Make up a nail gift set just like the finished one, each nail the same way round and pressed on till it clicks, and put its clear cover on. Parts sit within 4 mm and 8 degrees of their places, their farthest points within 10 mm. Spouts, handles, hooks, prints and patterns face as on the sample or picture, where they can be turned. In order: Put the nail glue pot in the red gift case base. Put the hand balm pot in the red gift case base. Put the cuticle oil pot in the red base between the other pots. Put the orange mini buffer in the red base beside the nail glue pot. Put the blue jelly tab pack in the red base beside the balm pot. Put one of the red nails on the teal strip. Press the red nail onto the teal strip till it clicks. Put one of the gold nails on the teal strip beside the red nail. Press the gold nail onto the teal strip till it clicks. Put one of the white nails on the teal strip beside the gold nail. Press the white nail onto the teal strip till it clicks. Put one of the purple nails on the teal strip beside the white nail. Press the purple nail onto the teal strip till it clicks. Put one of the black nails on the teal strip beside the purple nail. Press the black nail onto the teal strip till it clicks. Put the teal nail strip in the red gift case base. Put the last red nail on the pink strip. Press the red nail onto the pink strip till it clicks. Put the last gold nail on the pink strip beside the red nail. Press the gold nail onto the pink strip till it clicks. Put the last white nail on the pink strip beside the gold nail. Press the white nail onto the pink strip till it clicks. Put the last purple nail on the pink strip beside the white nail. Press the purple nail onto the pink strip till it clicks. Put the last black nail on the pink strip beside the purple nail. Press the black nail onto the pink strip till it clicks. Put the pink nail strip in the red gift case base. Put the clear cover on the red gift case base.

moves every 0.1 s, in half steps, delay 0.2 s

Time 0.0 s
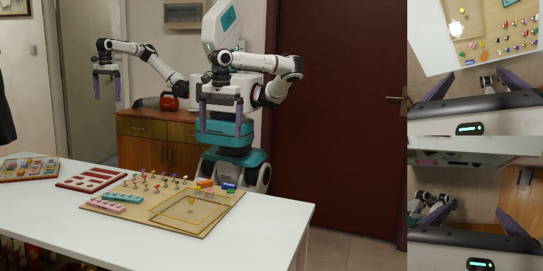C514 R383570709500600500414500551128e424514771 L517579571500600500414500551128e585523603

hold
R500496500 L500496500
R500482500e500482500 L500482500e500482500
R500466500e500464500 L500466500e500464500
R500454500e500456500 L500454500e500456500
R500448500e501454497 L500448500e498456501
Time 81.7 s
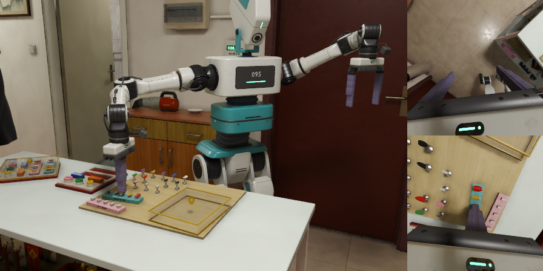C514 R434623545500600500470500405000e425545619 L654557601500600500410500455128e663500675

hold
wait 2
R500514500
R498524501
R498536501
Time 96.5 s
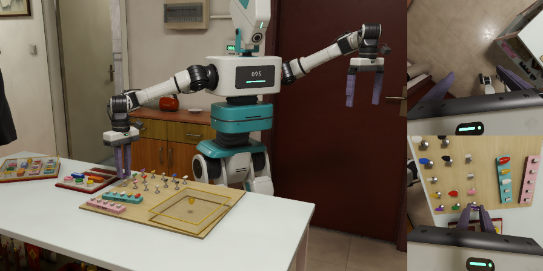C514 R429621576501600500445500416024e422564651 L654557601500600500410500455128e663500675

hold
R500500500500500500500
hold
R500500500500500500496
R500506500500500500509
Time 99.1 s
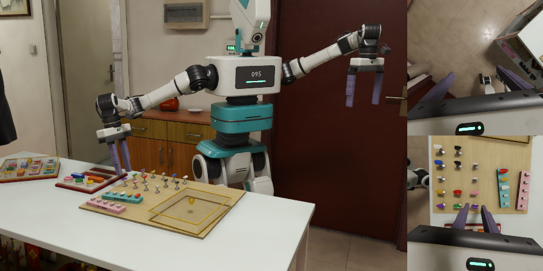C514 R429617577527595483447500416036e426572660 L654557601500600500410500455128e663500674

R503500501481500469500
R500502500481502469500
R500506500482502471500
R502506499483500473500
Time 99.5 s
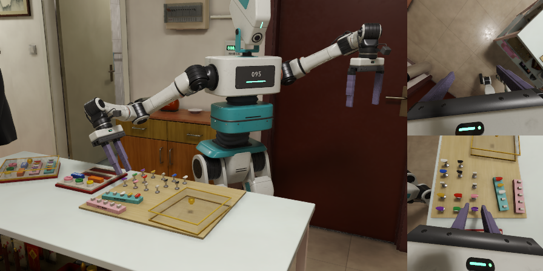C514 R429617577548582469446500416036e430579663 L654557601500600500410500455128e663500675

R502508499483500473500
R500508500485500476500
R501508502487500480500
R500506500489502483500
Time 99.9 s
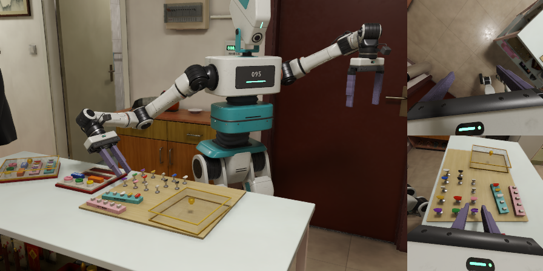C514 R430618577563566459446500416036e434584662 L654557601500600500410500455128e663500675

R500504500493502488500
R500502500496500493500
hold
hold
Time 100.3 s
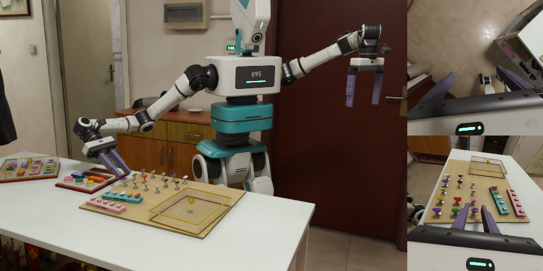C514 R430619577569557455445500416036e435586661 L654557601500600500410500455128e663500675

hold
R500508500
R500514500
R500518500
R500518500
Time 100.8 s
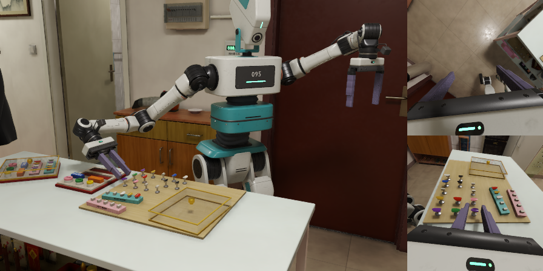C514 R430620577569557455445500416036e435586661 L654557601500600500410500455128e663500675

R500516500
R500512500500500500485
hold
R500502500
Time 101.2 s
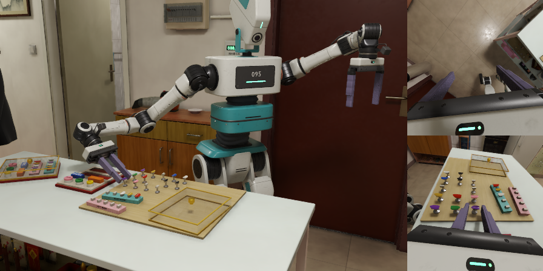C514 R430624577569557455446500416036e436587660 L654557601500600500410500455128e663500674

hold
hold
R500492500
R500480500
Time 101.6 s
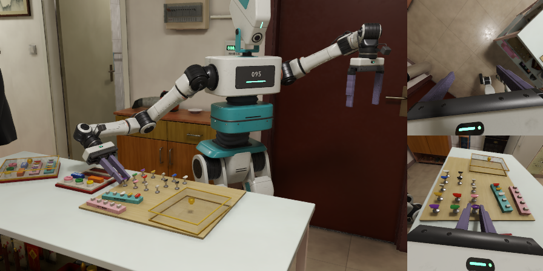C514 R430624577569557455446500416024e436587660 L654557601500600500410500455128e663500674

R500468500
R500462500505504497500
R501466497531524481500
R500474496557546462500e487482505
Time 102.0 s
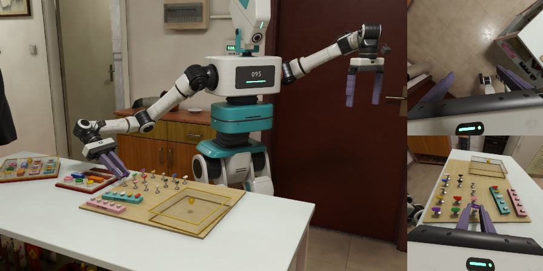C514 R430617577569557455442505418024e435586661 L654557601500600500410500455128e663500674

R500478491569556455500
R499480487571558454500
R501482481571560454500
R499484478571560454500
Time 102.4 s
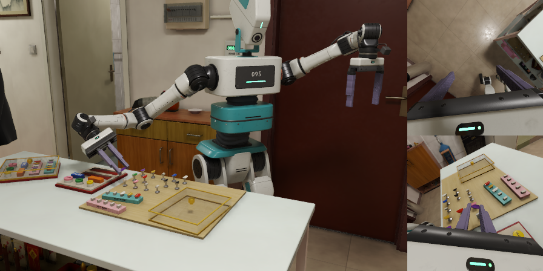C514 R430613575569557456428554457024e432582661 L654557601500600500410500455128e663500675

R499488478571558454500
R500492475571558454500
R500496475571560454500
R500500475571560454500e487480489
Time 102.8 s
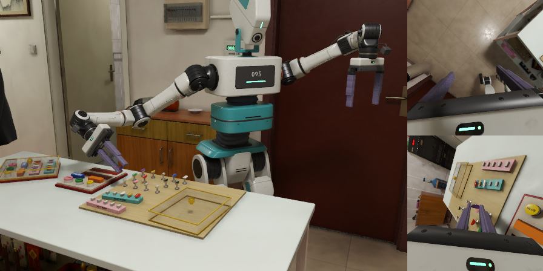C514 R430610570569557456448582525024e429579658 L654557601500600500410500455128e663500675

R500506475571560454500
R499510478571560454500
R499512482572560453500
R500514484572560453500
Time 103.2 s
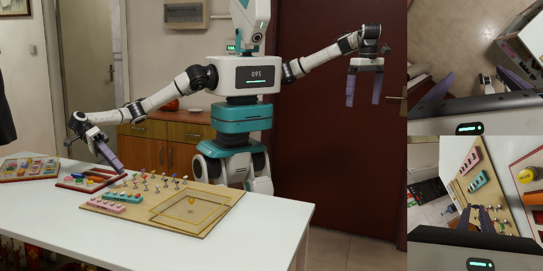C514 R430611564569557455499562578024e427575656 L654557601500600500410500455128e663500675

R500520488571558454500
R500522491565554457500
R498528497540534473500
R500534500514512492500e502502499
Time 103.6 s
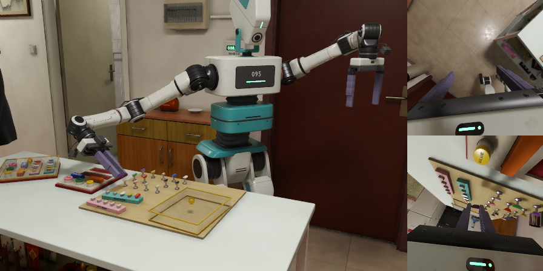C514 R430616562569557456550507587024e426573653 L654557601500600500410500455128e663500675

R500534500
R500528500
R500516500
hold
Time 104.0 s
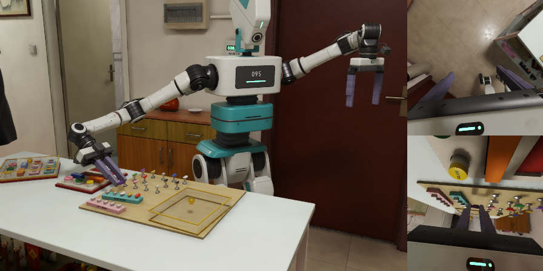C514 R430622561569557456554500584024e427574652 L654557601500600500410500455128e663500675

hold
R500506500
R500514500
R500516500
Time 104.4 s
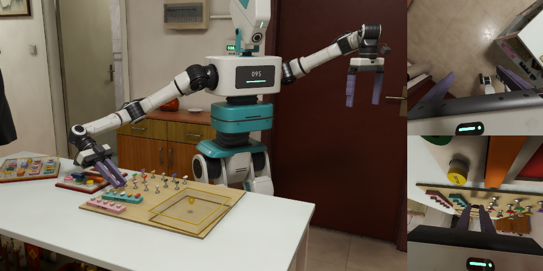C514 R430624562569557456554500584024e427574652 L654557601500600500410500455128e663500675

R500514500
R500512500
R500508500500500500513
hold
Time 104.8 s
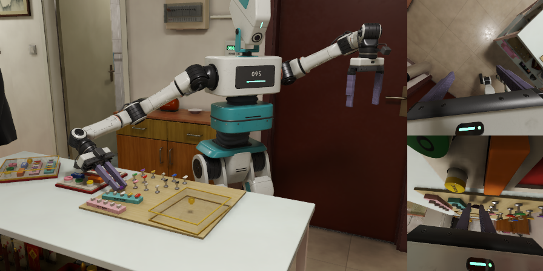C514 R430627562569557456554500584024e428575651 L654557601500600500410500455128e663500675

hold
hold
hold
hold
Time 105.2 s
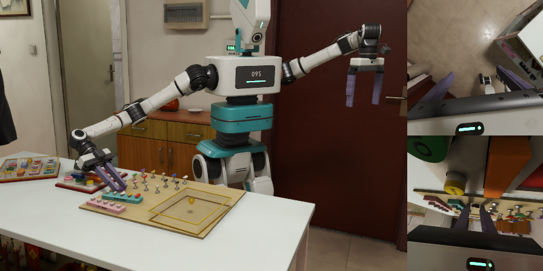C514 R430627562569557456554500584037e428576651 L654557601500600500410500455128e663500675

hold
R500492500
R500486500
R500486500503500505500
